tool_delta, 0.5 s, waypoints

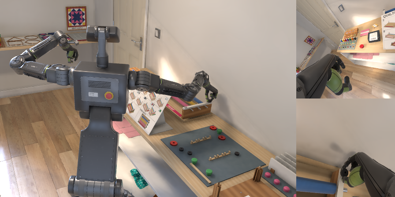R 504 932 1930, 0 100 -1, 97 0 24, 11, tips 7 28 125, 21 63 126, 7 45 69, -10 42 62, -21 40 56. L -465 689 1898, 1 100 0, -31 0 -95, 16, tips 17 -26 107, 17 -69 108, 6 -44 74, -10 -40 66, -22 -39 60. Base. Camera 1857, 3 44 90, 100 -6 0

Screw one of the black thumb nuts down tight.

R499499500500500499506t509495500i494506500m500500499r500500499l500500500 L500500500500500500501t500500500i500500500m500500500r500501499l501500500 B500500500
